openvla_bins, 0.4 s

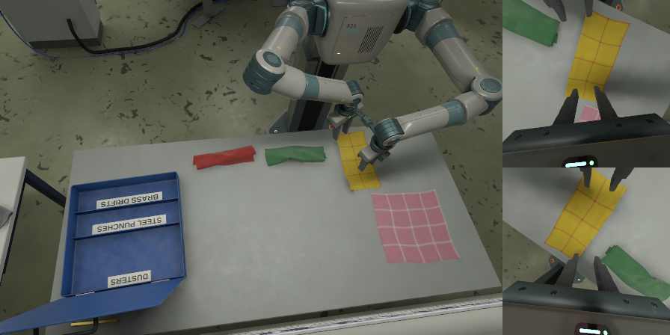R 367 -140 1272, 12 42 90, -84 52 -13, 38. L 452 -11 1209, 7 39 92, 84 -51 15, 40. Base. Camera 2045, 4 -45 -89

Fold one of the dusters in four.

130 132 115 118 94 92 76 152 112 124 124 90 93 80 128 128 128
